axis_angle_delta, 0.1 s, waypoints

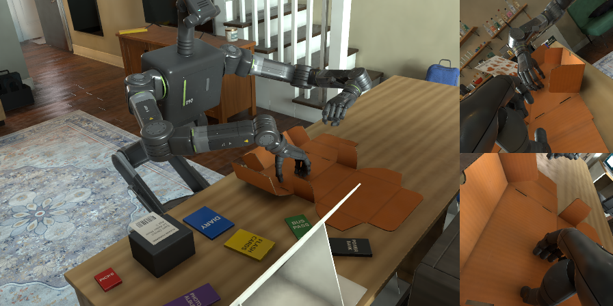R 601 -60 17, 1 0 -100, 21 98 0, 55, tips 15 13 124, 21 83 125, 4 84 125, -12 86 122, -28 87 109. L 569 216 74, 2 -47 -88, -3 88 -47, 26, tips 16 -18 106, 16 -75 107, 6 -44 74, -10 -40 66, -21 -39 60. Base. Camera 1282 -980 728, -63 61 -48, 72 69 -6

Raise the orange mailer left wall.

right position: -0.1 -0.2 -1.2; rotation: 0.83 0.25 0.50 0.8; gripper: 5.9; thumb: 0.0 -0.3 0.0; index: 0.0 0.1 0.1; middle: 0.0 0.0 0.0; ring: 0.0 0.0 0.0; little: 0.0 0.0 0.0
left position: 0.1 4.0 -2.5; rotation: -0.55 0.41 0.73 0.6; gripper: 2.5; thumb: 0.0 -0.1 0.0; index: 0.0 0.0 0.0; middle: 0.0 0.0 0.0; ring: 0.0 0.0 0.1; little: 0.0 0.0 0.1
base: 0.0 0.1 0.0
